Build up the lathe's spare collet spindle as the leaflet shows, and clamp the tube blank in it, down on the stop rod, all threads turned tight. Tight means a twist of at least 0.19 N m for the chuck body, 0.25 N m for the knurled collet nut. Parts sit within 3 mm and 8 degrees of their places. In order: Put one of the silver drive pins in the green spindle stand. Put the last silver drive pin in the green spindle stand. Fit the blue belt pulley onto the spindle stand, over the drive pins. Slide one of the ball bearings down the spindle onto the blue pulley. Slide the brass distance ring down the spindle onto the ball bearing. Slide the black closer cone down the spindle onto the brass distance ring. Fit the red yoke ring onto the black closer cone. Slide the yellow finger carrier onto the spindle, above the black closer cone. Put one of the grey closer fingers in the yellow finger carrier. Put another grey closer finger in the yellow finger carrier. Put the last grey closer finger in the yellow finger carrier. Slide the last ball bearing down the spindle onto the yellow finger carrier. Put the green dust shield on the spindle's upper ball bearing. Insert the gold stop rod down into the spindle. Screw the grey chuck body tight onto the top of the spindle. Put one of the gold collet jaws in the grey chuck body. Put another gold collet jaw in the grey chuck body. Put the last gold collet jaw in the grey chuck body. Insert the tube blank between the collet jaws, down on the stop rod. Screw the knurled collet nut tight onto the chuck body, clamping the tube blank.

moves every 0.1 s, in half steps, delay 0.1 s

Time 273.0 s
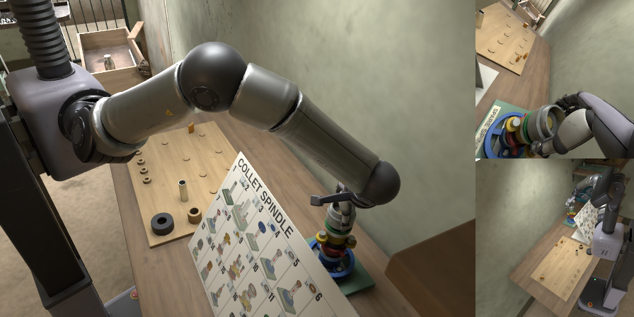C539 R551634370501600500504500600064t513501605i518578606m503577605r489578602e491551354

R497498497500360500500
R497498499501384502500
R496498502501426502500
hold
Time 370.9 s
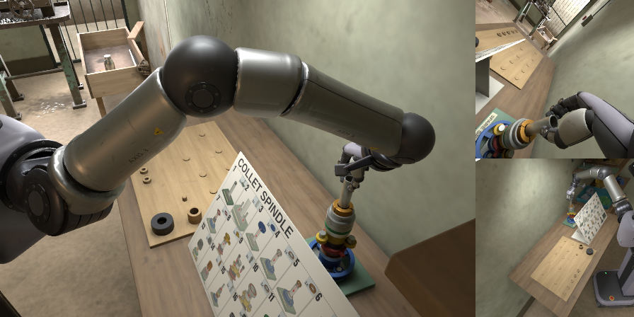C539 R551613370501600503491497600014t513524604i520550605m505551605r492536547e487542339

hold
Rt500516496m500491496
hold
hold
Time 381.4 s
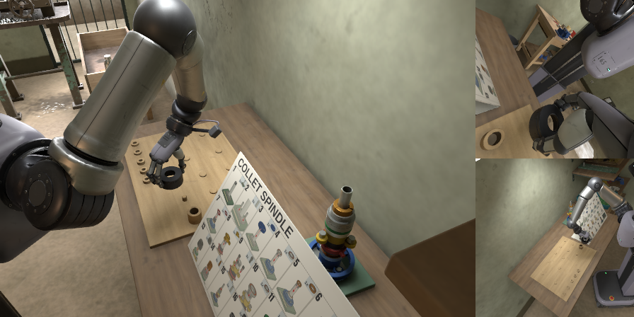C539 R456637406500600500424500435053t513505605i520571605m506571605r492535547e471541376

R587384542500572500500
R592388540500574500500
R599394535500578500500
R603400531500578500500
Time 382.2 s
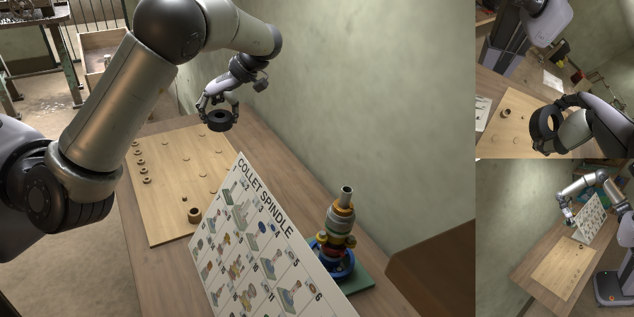C539 R489604417499600500401499516053t512505605i520571605m506571605r492536547e476535359

R628438482499574498500e519508478
R630448468500568500500e527516477
R630462453500554500500
R630476438500536500500
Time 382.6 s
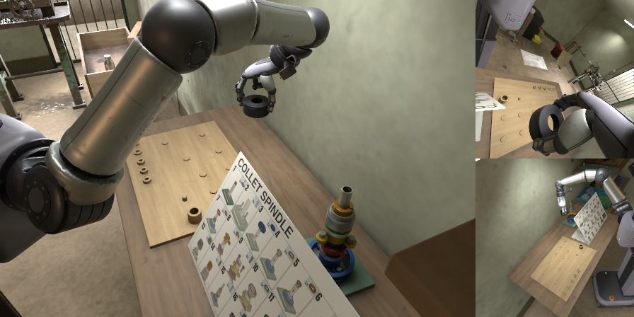C539 R510594415499600500416499554053t512505605i520571605m506571605r492536547e479536355

R622490424499520498500
R615504409
R604518399
R594528392
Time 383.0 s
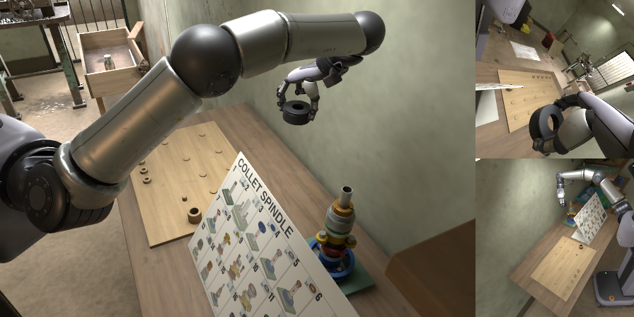C539 R530593402499600500423499564053t512505605i520571605m506571605r492536547e487544352

R583540386
R573548384
R561554387
R548556397
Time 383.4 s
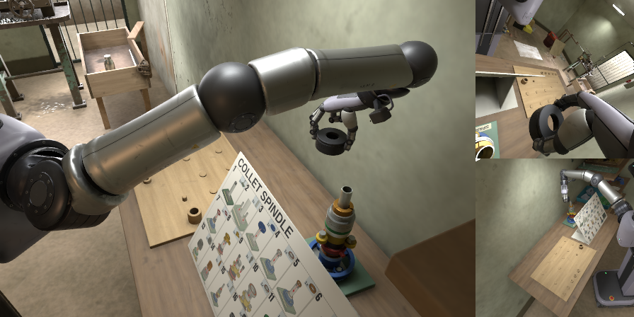C539 R545600384499600500423499564053t512505605i520571605m506571605r492536547e495554348

R533552417
R518544442
R509530465
R502516484
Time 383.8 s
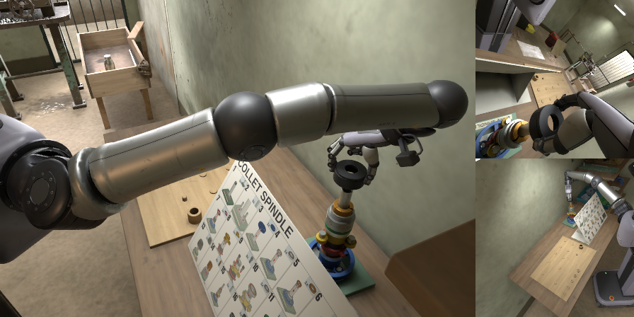C539 R551608371499600500423500564053t512505605i520571605m506571605r492536547e499562343

hold
hold
hold
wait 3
R494496501
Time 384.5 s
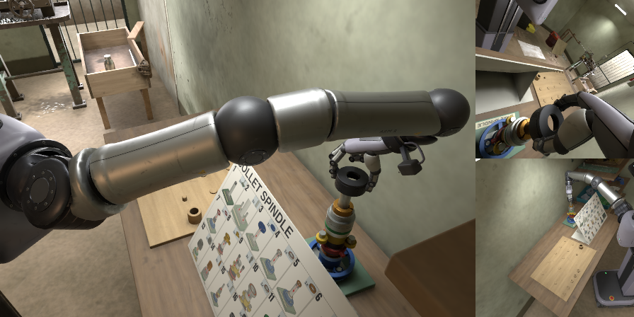C539 R551610370500600500423500564053t512505605i520571605m506571605r492536547e500563342

hold
hold
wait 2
R494504501502500499500
R491510500
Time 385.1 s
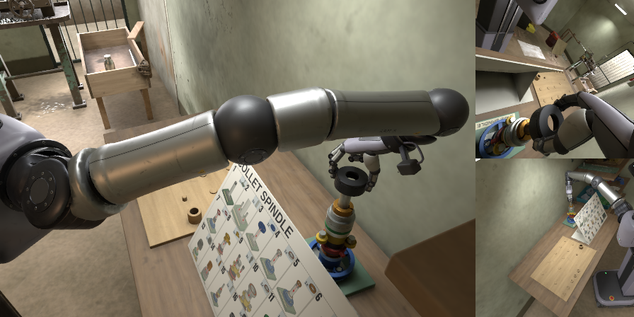C539 R551610370500600500423500564053t512505605i520571605m506571605r492536547e499562342

R491514500
R493514499
R496514500
R496512500
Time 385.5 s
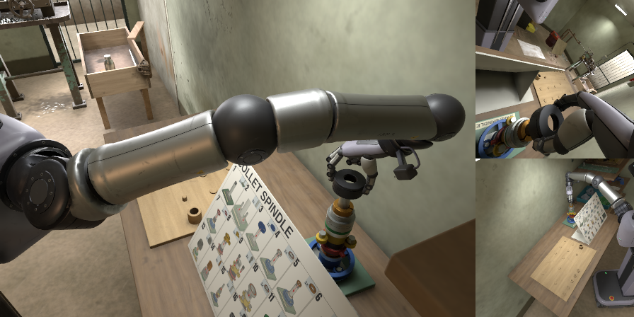C539 R550612370500600500423500564053t512505605i520571605m506571605r492536547e499562341

hold
hold
hold
hold
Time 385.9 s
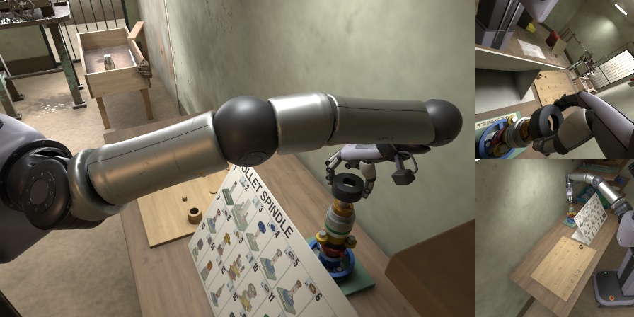C539 R550614370500600500423500564053t512505605i520571605m506571605r492536547e499562340

R496516502
R496534502
R496552500
R497554499e507518506
R497544499
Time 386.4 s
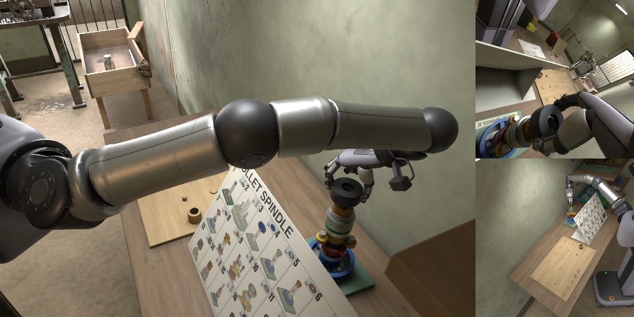C539 R550619370500600500423500564053t512505605i520571605m506571605r492536547e500563340

R496530500
R496516500
R496506500
hold
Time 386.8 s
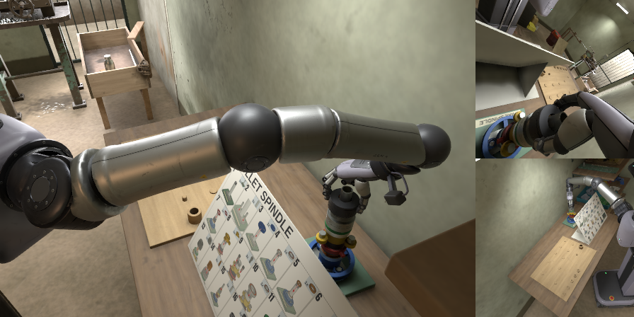C539 R550625370500600500423500564053t512505605i520571605m506571605r492536547e500565341

hold
hold
R496500500
R496502500
R496504500
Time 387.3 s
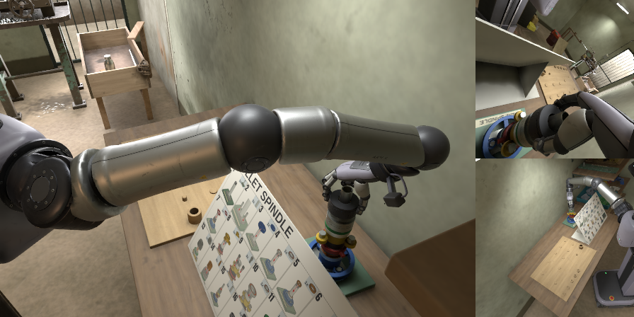C539 R550626370500600500423500564053t512505605i520571605m506571605r492536547e501565341

R498504501
hold
R496500500
hold
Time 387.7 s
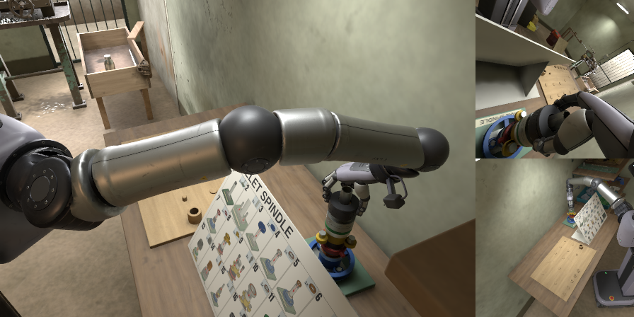C539 R550627370500600500423500564053t512505605i520570605m506571605r492536547e501566341

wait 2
R496500500500512500500
R496500500500528500500
R496500502499566498500
R496500502499602498500t503515499i500495500m499493499e464426439
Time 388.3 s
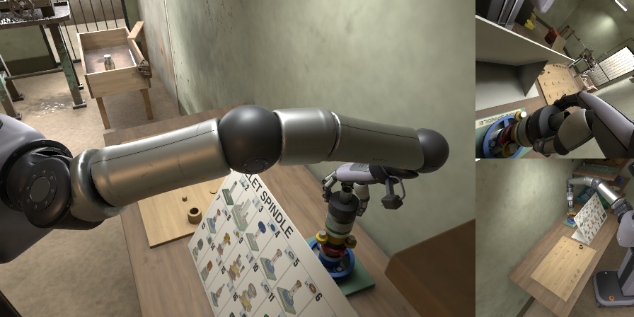C539 R550627370500600500426499568053t511505605i520570605m506571605r492536547e500565340

R496500502500630500500
R496500500502642499500e437402458
R496500500503646501500e432400495
R496498500500648500500e430404534
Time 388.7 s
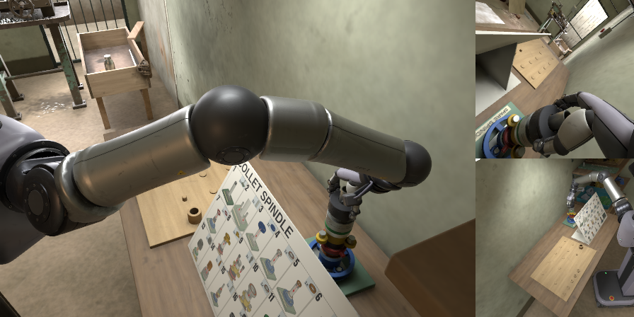C539 R550627370501600500479500598053t512504604i520570605m505570605r492536547e493552331

R497500499498648501500
R497500497498648501500
R497500497500648500500
R496500495500646500500
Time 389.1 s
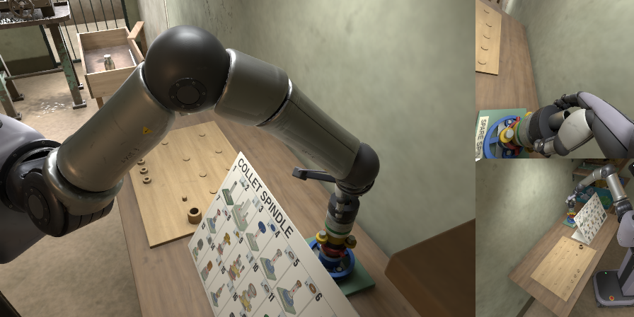C539 R550627370500600500558500582053t511505604i520570605m504571605r492536547e482537336

R494500496498638501500
R494500496497630499500t502512500i499492500
R496500500497620499500
R495500504499614498500t498510499i498489499m500490498
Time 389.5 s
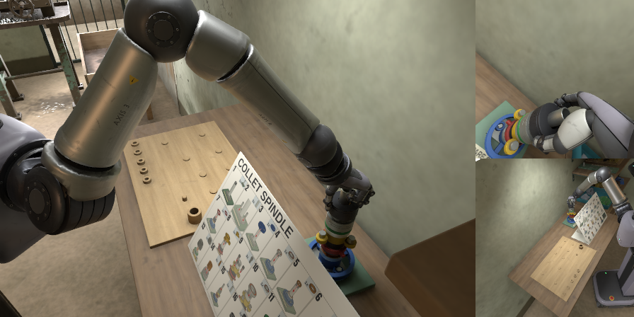C539 R550627369499600500599501517052t515508605i521573605m505573605r492536547e472534362

R494500507499612498500
R494500507499620498500t496512499
R492500508497628499500i499492500m500493499
R492500506497638499500
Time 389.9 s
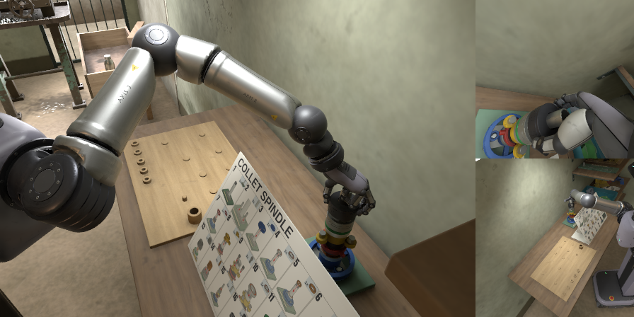C539 R551627369499600501589501454052t514505604i521571605m505570605r492536547e461560398

R493500503497644499500e553608501
R495500502497646499500e584580471
R494500501497648499500
R494500501497648499500t501512500
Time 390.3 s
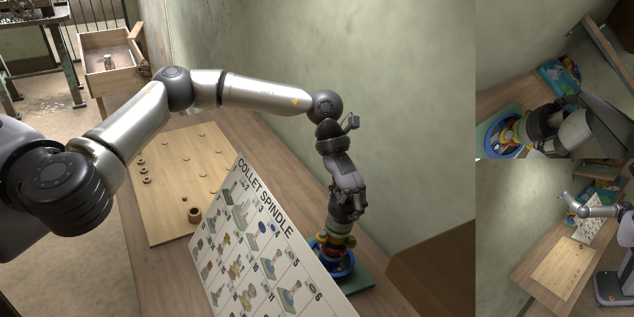C539 R551627370499600501531501405052t512507604i521572605m505571605r492536547e467579401

R494500501498644501500
R494498501498610501500
R494498501501566502500
R494498501t502514500i498492500
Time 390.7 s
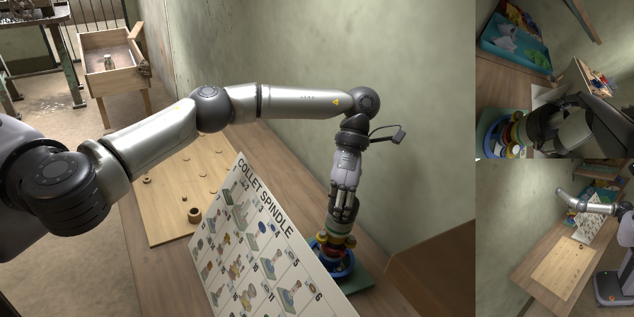C539 R551627370500600499455499411052t512506605i521571605m505571605r492536547e485583388

hold
hold
hold
R498500501500496500500t499509500i499496500m500496500
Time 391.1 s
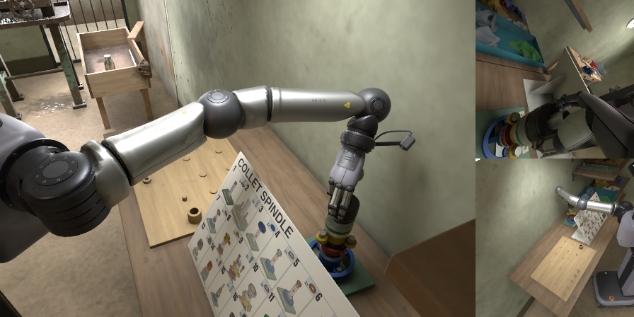C539 R550627370500600500444500417052t514505605i521571606m505570605r492536547e488583385

R500500500500488500500t500501500i500499500m500499500
R500500500500472500500t500499500i500501500m500501500
R500500500500452500500t500497500i500502500m500502500e462504539
R498500501500422500500t500496500i500504500m500504500
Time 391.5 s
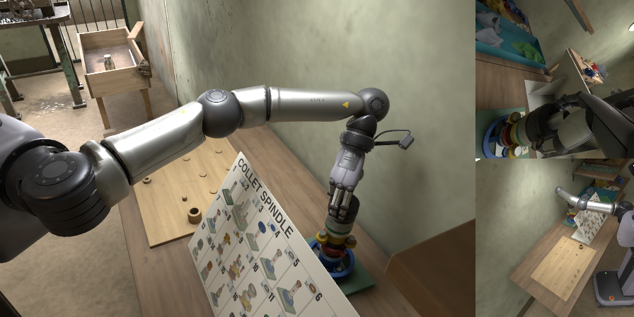C539 R550627370500600500449500414054t514504605i521572606m505571605r492536547e487583386

R498500501500394500500
R496496502500374500500t500499500m500502500e396488577
R496496500500366500500t500501500
R495494498499364498500
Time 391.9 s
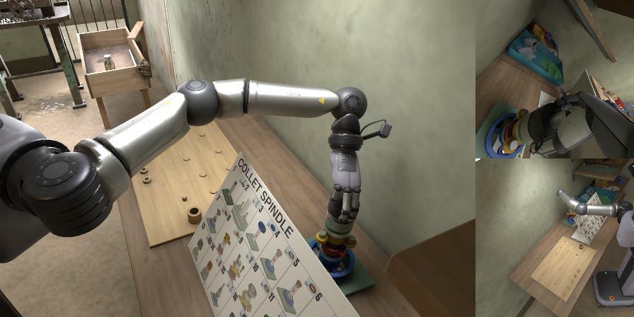C539 R551628370499600501497501400062t514501605i521576606m504575605r492536547e475582396

R497496497499364498500e423438528
R497496497498366496500
R497496497497370497500
R496496495497380497500i500502500m500501500r500500501
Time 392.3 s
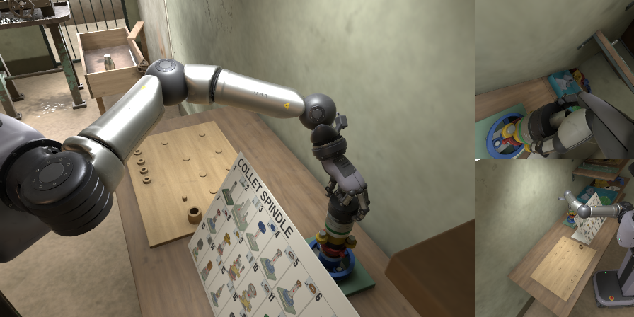C539 R551628370499600502567502426061t514502605i521576606m504576605r492536547e462573402

R496496495497386497500t499500500m501502500r500499504
R496496495498392496500t499499500r500498505
R496496500499390498500i499501500m501502500r500498506
R495496502499388498500m500501500r500499505e577394251
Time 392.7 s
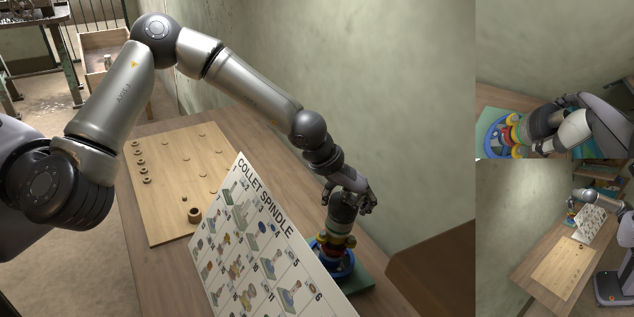C539 R551628369499600500598501482063t513502605i521578606m505577605r492535550e465547387

R496496506499378498500r500500504
R497496508501370497500
R499496507501366497500
R497498503501364497500e557540417
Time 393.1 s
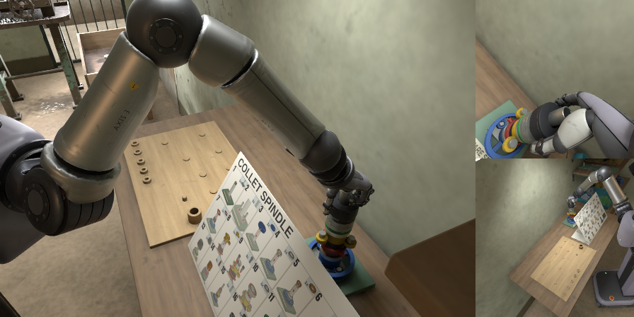C539 R551628370500600500589501546064t513501605i520578606m505578605r492534555e477534350

R497500499500364500500
R497500497500364500500
R498500496500364500500
R498500495500364500500
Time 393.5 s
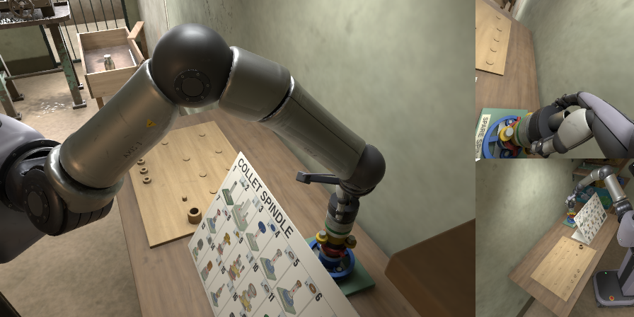C539 R551627371501600500532500595064t513501605i520578606m505578605r492534555e486541339

R498500495498364501500e564596515
R497500497498364501500
R497498497498364501500
R497498499501368502500
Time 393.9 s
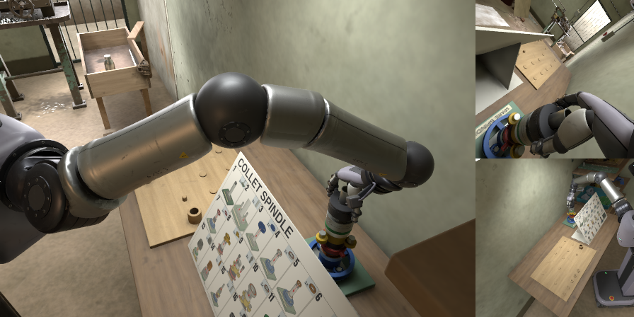C539 R551628370501600500457500590064t513501605i520578606m505578605r492534555e496555340

R497498497501400502500
R495498498501442502500
hold
hold
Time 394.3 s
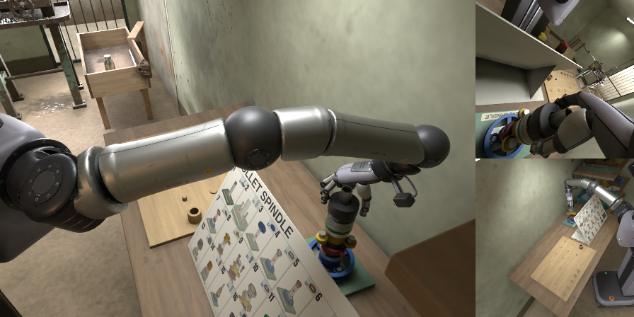C539 R551628370500600500413500549064t513501605i520578606m505578605r492534555e502571348

hold
hold
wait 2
R498498501
hold
